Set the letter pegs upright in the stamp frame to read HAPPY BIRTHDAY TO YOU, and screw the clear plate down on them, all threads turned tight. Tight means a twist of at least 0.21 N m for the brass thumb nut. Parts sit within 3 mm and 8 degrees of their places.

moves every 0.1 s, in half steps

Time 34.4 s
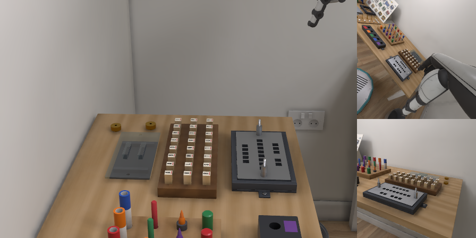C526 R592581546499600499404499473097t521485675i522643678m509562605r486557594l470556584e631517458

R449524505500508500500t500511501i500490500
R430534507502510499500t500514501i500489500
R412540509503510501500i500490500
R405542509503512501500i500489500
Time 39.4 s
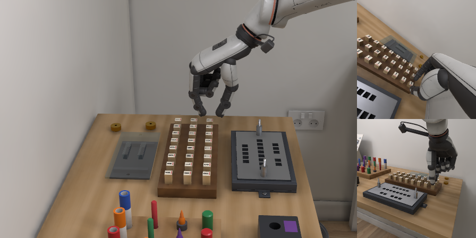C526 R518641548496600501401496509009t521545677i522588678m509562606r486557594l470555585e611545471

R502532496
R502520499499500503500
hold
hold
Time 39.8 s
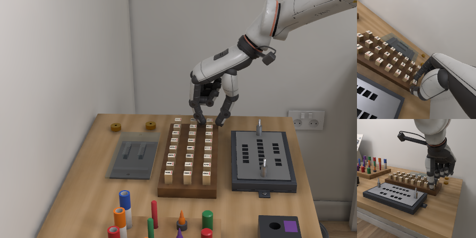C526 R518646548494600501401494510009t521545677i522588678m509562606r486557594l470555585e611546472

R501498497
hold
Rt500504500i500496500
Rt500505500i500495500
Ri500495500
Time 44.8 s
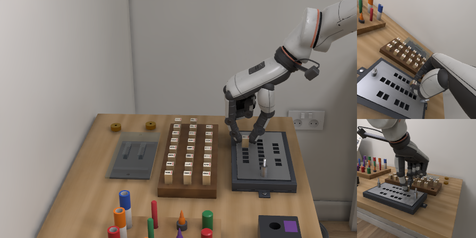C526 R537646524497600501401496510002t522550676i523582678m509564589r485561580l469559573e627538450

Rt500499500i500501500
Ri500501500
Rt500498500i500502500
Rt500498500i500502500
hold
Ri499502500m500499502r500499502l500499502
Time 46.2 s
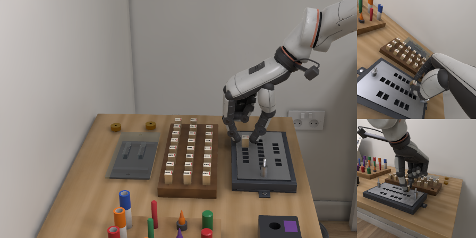C526 R537645524497600501401496510007t522546676i522587678m509562604r486557593l470556583e627538450

R494460501
R485456507m500500501
R463462520
R436478534499500503500
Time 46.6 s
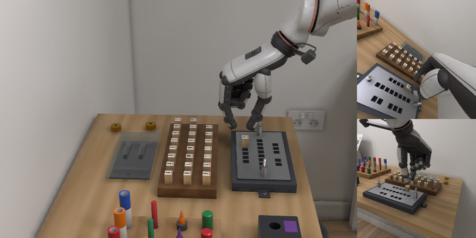C526 R533637526496600501401496510008t522546677i522587678m509562605r486557594l470556584e626538450

R417492541
R411498547
R415504545
R423514539500498504500
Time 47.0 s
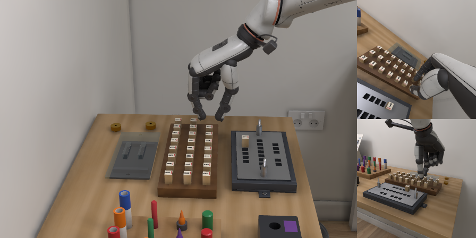C526 R517636535496600500401496510008t522546677i522587678m509562606r486557594l470556584e614542463

R446526526
R473540514
R493538504
R500532500
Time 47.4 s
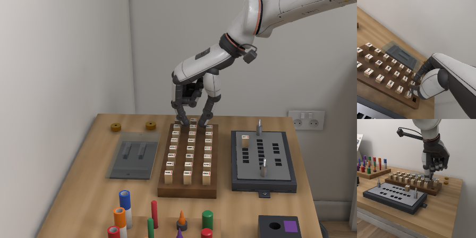C526 R507644540495600500401495509007t522546677i522587678m509562606r486557594l470556584e608546470

R501516497502502503500
hold
hold
Rt499499500
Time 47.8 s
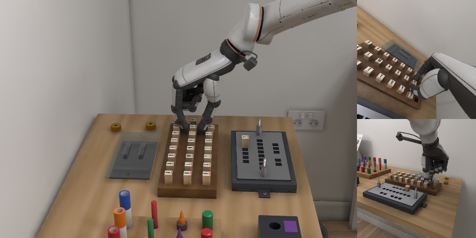C526 R507646540494600500401494510007t522546677i522587678m509562606r486557594l470556584e608546470

Rt499502500i500498500
Rt499506500i500495500
Rt500506500i500495500
R502498499t500506500i500494500
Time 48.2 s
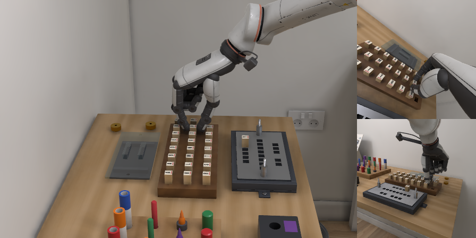C526 R507646540494600501401494510002t521550677i522584679m509562606r486557594l470556584e608546470

Rt501504498i501495498m500500499
R502500499t501509497i501491497m500500496r500500496l500500497
Rt501513495i502487495m500499495l501501496
R502490499i502488496m500500495r500500496
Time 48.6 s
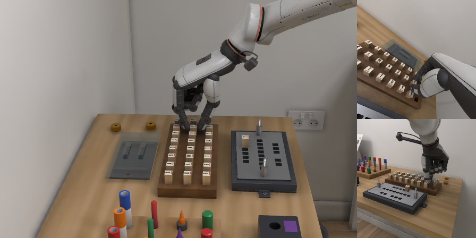C526 R507646540494600501401494510001t521550677i522583678m509562602r486557591l470556581e608546470

R502474499t501514496i502487496m500500495r500500496l501501496
R501456497m500500496r500500496
R504442495m500500496r500501496l500501497
R514446485m500500496r500501496l500501497
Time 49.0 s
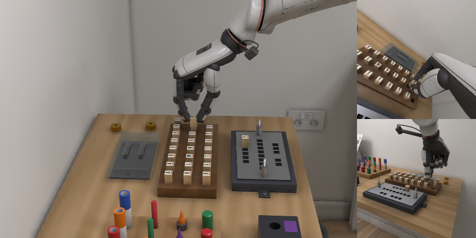C526 R507638540494600501401494510000t521551677i522583678m509562597r486557586l470557577e610545468

R531462470
R548480452m500500496r500501496l500501497
R563492438
R573498432m500500496r500501497l500501498
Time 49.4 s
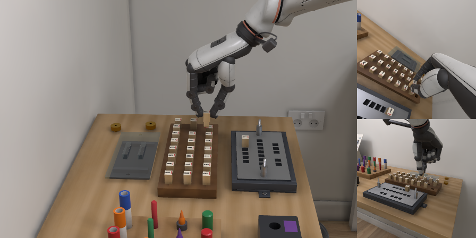C526 R516633531493600501401493510000t521551677i522583678m509563592r486559582l469559574e619540457

R578500436
R577500453499498498500m500501497r499502498l500501499
R571504471
R554516486
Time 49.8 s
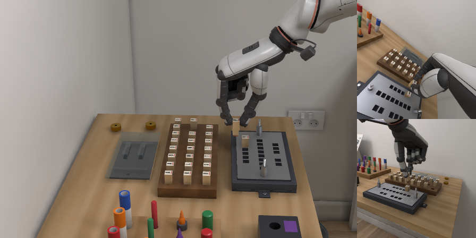C526 R533633520493600502401492510001t521551677i522583678m509563589r486560580l469560572e631538444

R529530494
R511534498
R503528498
R502516499
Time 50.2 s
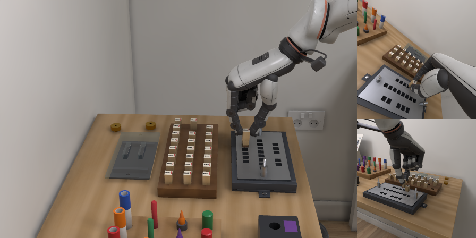C526 R537639519493600501401493510001t521551677i522583678m509564589r485560579l468560572e631538444

hold
R500500500
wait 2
R500502500
R500506500501502502500
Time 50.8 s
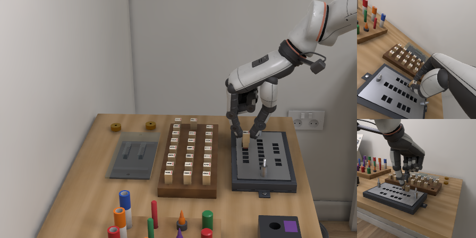C526 R537640520494600501401494509001t521551677i522583678m509564589r485560579l468560572e630538445

R502510499502502503500
R502510499
R500508500
R500510500
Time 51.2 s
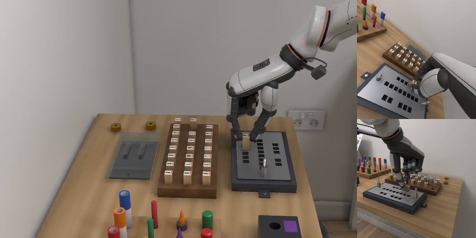C526 R537643520492600502401492510001t521551677i522583678m509564589r485560579l468560572e630538445

R502510499
R502510499
R500508500
R500510500
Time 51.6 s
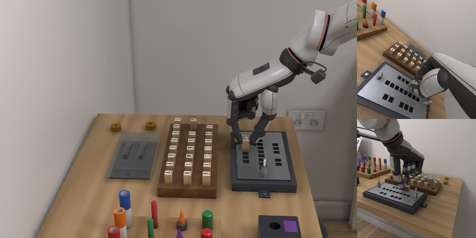C526 R537645520492600502401492510001t521551677i522583678m509564589r485560579l468560572e629538446

hold
hold
Rt502512496i502488496r500501500
Rt501505499i501495499
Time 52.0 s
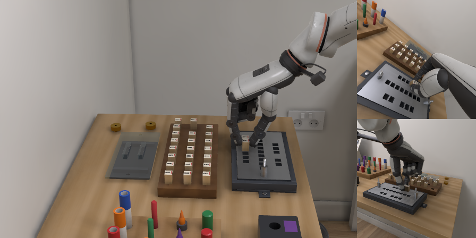C526 R537646520492600502401492510001t521551677i522583678m509564589r485560579l468560572e629538446

Rt500499500i500501500r500499500
Rr500499500
Rt500498500i500501500
Rt500498500i500502500
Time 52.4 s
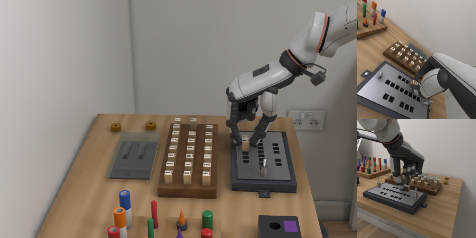C526 R537646520492600502401492510004t521549677i522585679m509564589r486560580l468560572e629538446

Rt500496500i499504500
Rt500497500
Ri499501500m500500503r500499502l500500503
Rm500498510r500498509l501497507
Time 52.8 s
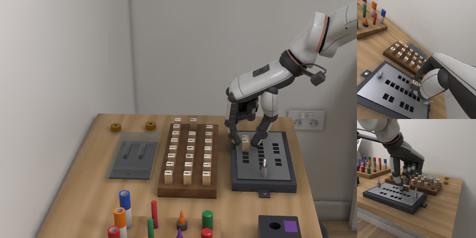C526 R537646520492600502401492510009t521545677i522588679m509563589r486559580l468560573e629538446

Rm500499508r500499507l502495506
Rm500497508r500499504l501497506
Rm499498505r500500503l500500504
Rm499499505l500501504
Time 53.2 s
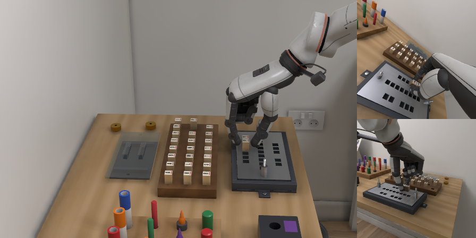C526 R537646520492600502401492510007t521545677i522588679m509560600r486558588l469556581e629538446

Rr500500503l501500503
Rm500501503r500500503
R501490497r500500503l501499501
R501478497i501500500m499501502r500500503
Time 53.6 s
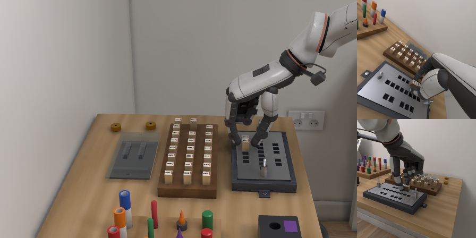C526 R537645520492600502401492510007t521545677i522588679m509560604r486558592l470556584e630538446

R495464503m499501502
R490458511
R474464527m500501501
R455476546
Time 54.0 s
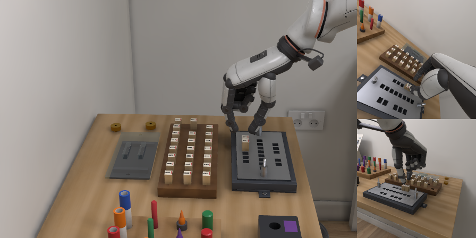C526 R535638521492600502401492510008t521545677i523588679m508561605r486558594l470555584e629538446

R440488560497500499500
R433496566
R429500569500500500500
R429502569
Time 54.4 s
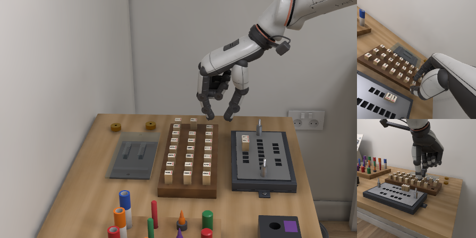C526 R520636536494600500401494510008t521545677i523588679m508562606r486558594l470555584e617541461

R438506563503500501500
R448516553
R462528534501500502500i499500500
R483540518
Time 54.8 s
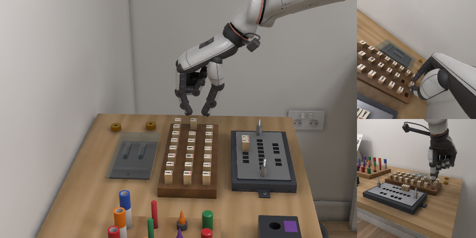C526 R508640548495600499401495510008t521545677i523588679m508562606r486558594l470555584e607547473

R496536505
R502526499
R503514498
R502506499
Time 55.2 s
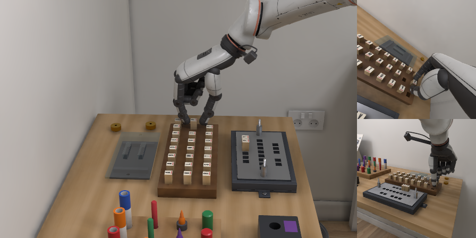C526 R508646549494600500401494510008t521545677i522588679m508562606r486558594l470555584e606549475

hold
hold
hold
Rt501502500i501497500
